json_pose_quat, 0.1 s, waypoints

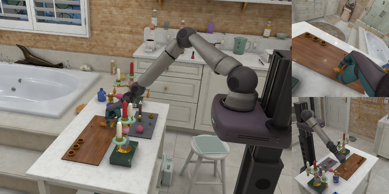R 635 -129 877, 4 24 -97, 100 -5 3, 8, tips 15 29 124, 16 60 125, 6 44 69, -10 40 61, -21 40 55. Base. Camera 311 981 1602, 12 -89 -44, -99 -15 4
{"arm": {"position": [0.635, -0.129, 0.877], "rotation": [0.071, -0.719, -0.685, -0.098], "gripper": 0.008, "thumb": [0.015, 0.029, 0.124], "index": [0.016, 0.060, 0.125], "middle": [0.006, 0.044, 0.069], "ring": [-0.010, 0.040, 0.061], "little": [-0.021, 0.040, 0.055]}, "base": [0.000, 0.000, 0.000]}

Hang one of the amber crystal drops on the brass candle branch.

{"arm": {"position": [0.632, -0.111, 0.941], "rotation": [-0.005, -0.717, -0.690, -0.098], "gripper": 0.000, "thumb": [0.016, 0.037, 0.122], "index": [0.017, 0.054, 0.123], "middle": [0.006, 0.044, 0.067], "ring": [-0.010, 0.040, 0.059], "little": [-0.021, 0.041, 0.054]}}
